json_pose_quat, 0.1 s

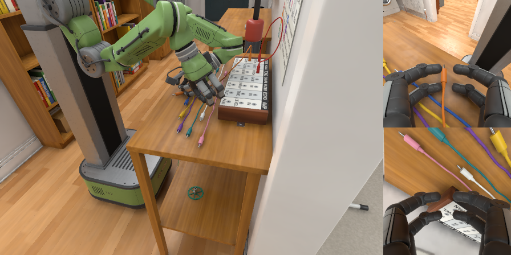R 575 -233 833, 43 4 -90, -60 76 -25, 18, tips 19 -17 130, 18 17 131, -18 17 130, -18 -17 131. L 417 -90 778, -69 -50 -53, -59 81 0, 16, tips 18 16 131, 18 -16 131, -18 -16 130, -18 16 131. Base. Camera 689 -800 1183, -25 75 -61, 96 28 -4
{"right": {"position": [0.575, -0.233, 0.833], "rotation": [0.216, -0.342, 0.913, -0.058], "gripper": 0.018, "thumb": [0.019, -0.017, 0.130], "index": [0.018, 0.017, 0.131], "middle": [-0.018, 0.017, 0.130], "ring": [-0.018, -0.017, 0.131]}, "left": {"position": [0.417, -0.090, 0.778], "rotation": [0.462, 0.272, -0.831, 0.150], "gripper": 0.016, "thumb": [0.018, 0.016, 0.131], "index": [0.018, -0.016, 0.131], "middle": [-0.018, -0.016, 0.130], "ring": [-0.018, 0.016, 0.131]}, "base": [0.000, 0.000, 0.000]}

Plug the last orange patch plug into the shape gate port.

{"right": {"thumb": [0.019, -0.018, 0.130], "middle": [-0.018, 0.017, 0.131]}, "left": {"position": [0.416, -0.090, 0.775], "rotation": [0.462, 0.272, -0.831, 0.149], "middle": [-0.018, -0.016, 0.131]}}
